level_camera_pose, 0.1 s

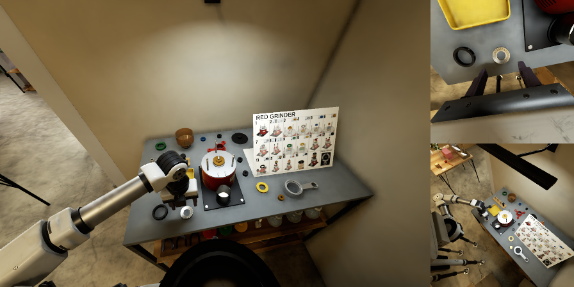R -113 544 248, 0 100 -1, 98 0 18, 67. Base. Head 4 44. Camera 633, 0 69 72, 100 0 0
R472636312500600499598500518067 B500500500 E500500

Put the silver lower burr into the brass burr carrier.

R472643312500600499598500518067
